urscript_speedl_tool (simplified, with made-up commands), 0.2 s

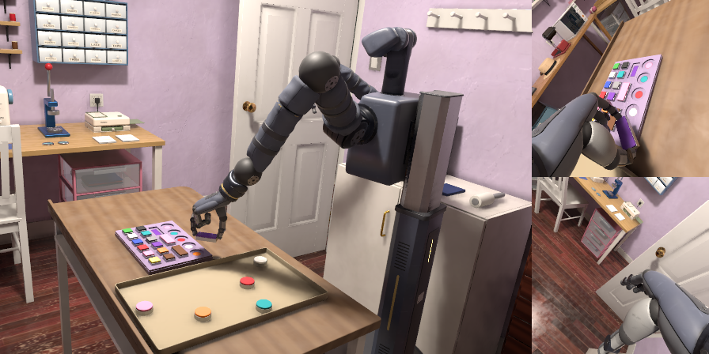R 186 303 1963, 0 100 0, -74 0 68, 96, tips 15 -12 123, 21 106 124, 4 106 125, -13 107 122, -28 104 102. L -119 545 1165, 0 100 0, 99 0 -13, 35, tips 15 -13 124, 15 -81 126, 6 -45 63, -10 -43 56, -22 -42 51. Camera 616, 2 30 95, 100 -8 0

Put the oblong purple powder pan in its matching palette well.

right: speedl(in_tool([0.000, 0.000, 0.000, 0.00, 0.00, 0.00]), a=5)
right: rq_move(0)
right: set_thumb([0.000, 0.000, 0.000])
right: set_index([0.000, 0.000, 0.000])
right: set_middle([0.000, 0.000, 0.000])
right: set_ring([0.000, 0.000, 0.000])
right: set_little([0.000, 0.000, 0.000])
left: speedl(in_tool([0.070, -0.163, 0.001, -0.02, -0.01, 0.73]), a=5)
left: rq_move(201)
left: set_thumb([0.000, 0.000, 0.000])
left: set_index([0.000, 0.000, 0.000])
left: set_middle([0.000, 0.000, 0.000])
left: set_ring([0.000, 0.000, 0.000])
left: set_little([0.000, 0.000, 0.000])
